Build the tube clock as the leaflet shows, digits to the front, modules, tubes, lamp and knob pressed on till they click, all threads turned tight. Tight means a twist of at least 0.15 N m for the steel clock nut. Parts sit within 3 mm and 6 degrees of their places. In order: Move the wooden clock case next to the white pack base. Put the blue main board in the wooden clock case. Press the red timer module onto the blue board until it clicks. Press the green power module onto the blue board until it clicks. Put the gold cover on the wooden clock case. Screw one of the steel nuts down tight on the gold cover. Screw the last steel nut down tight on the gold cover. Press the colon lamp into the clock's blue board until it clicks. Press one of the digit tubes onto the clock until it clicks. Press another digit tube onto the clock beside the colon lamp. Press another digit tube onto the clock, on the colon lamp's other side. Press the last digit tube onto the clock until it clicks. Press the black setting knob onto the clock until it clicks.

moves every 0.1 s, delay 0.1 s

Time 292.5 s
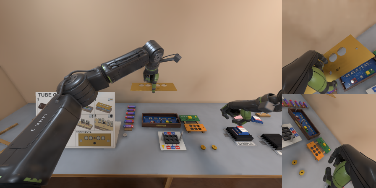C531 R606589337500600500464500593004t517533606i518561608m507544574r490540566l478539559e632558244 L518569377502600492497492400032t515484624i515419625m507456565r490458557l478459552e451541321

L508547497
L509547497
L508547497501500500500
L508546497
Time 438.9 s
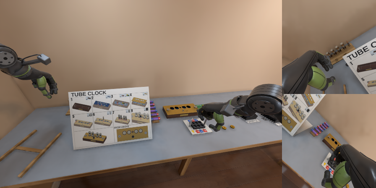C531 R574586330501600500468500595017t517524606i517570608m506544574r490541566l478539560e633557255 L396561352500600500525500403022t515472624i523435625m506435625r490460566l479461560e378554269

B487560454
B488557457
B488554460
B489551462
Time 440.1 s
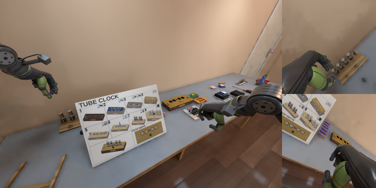C531 R574586330501600500468501595017t517524606i517570608m506544574r490541566l478539560e632557252 L396562352501600500525500403022t515472624i523435625m506435625r490460566l479461560e376554270

B499506495
hold
hold
hold
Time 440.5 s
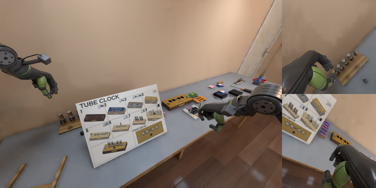C531 R574586330501600500468501595017t517524606i517570608m506544574r490541566l478539560e630557251 L396561352500600500525500403022t515472624i523435625m506435625r490460566l479461560e375554271

hold
hold
L505508509
L512518520
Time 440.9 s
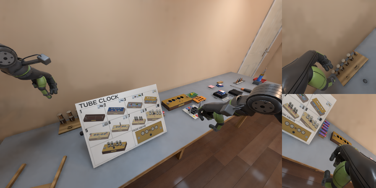C531 R574586330501600500468501595017t517524606i517570608m506544574r490541566l478539560e630557252 L396562352501600500525500403022t515472624i523435625m506435625r490460566l479461560e375554271

L517525528
L518528531
L519531533
L519531533
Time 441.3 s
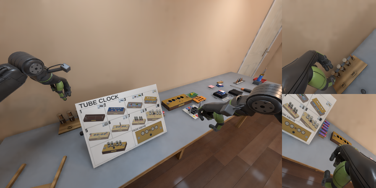C531 R574586330501600500468501595017t517524606i517570608m506544574r490541566l478539560e630557252 L403574365500600500525500403022t515472624i523435625m506435625r490460566l479461560e378555277

L519531533
L518530532500500501500
L518529531
L517527530e517504523
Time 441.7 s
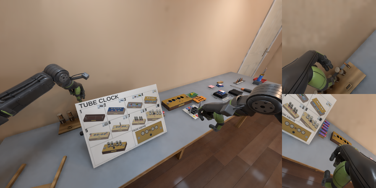C531 R574586330501600500468501595017t517524606i517570608m506544574r490541566l478539560e630557252 L411588380500600499525499403022t515472624i523435625m506435625r490460566l479461560e384558289

L514522524e515503518
L510514516e512506513
L505507507e506503507
L502501502e502499502
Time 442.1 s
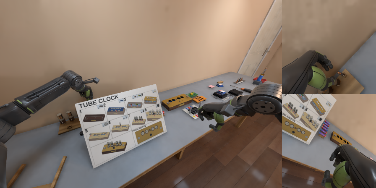C531 R574586330501600500468501595017t517524606i517570608m506544574r490541566l478539560e630557251 L416597390499600499525499403022t515472624i523435625m506435625r490460566l479461560e391561297

L500498499e501501501
hold
hold
L500511502501500501500
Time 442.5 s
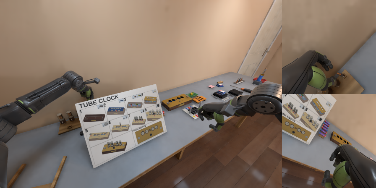C531 R574586330501600500468501595017t517524606i517570608m506544574r490541566l478539560e630557251 L416597390499600500525500403022t515472624i523435625m506435625r490460566l479461560e391561298

L500523505
L500525503
L500519500
L500515499
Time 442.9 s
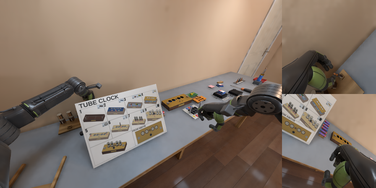C531 R574586330501600500468501595017t517524606i517570608m506544574r490541566l478539560e630557251 L416607392499600500525500403022t515472624i523435625m506435625r490460566l479461560e392564298

L500512499
hold
L501501499
hold
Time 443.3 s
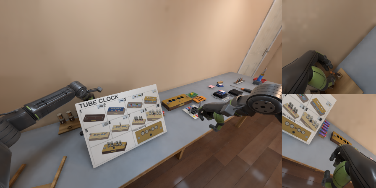C531 R574586330501600500468501595017t517524606i517570608m506544574r490541566l478539560e630557251 L416611392499600500525501403022t515472624i523435625m506435625r490460566l479461560e392566298

Lt500495500i500504500m500504500
hold
hold
L500498499t500496500i500504500m500504500
